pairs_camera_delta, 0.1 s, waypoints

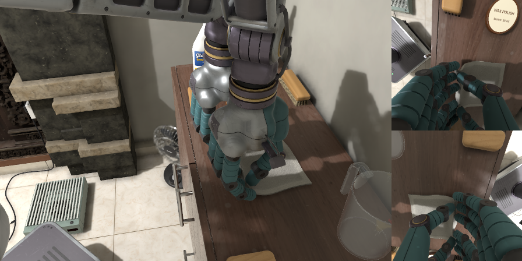R 110 109 727, 5 73 68, -95 24 -19, 2, tips 0 -19 232, 37 1 233, 0 11 235, -37 5 233. L 69 17 834, 4 74 68, 95 -23 20, 0, tips 0 16 231, 37 -4 233, 0 -12 236, -37 -3 233. Camera 631, -4 -74 -67

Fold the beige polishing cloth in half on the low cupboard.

R: position x=+1 y=-1 z=+0 rotation rx=+0.1 ry=+0.6 rz=-0.6 grip=-2 thumb thumb_x=+0 thumb_y=+8 thumb_z=-3 index index_x=+0 index_y=+0 index_z=+0 middle middle_x=+0 middle_y=-8 middle_z=-3 ring ring_x=+0 ring_y=+0 ring_z=+0 | L: position x=+0 y=+0 z=+0 thumb thumb_x=+0 thumb_y=-6 thumb_z=-3 index index_x=+0 index_y=-1 index_z=+0 middle middle_x=+0 middle_y=+8 middle_z=-3 ring ring_x=+0 ring_y=+1 ring_z=-1
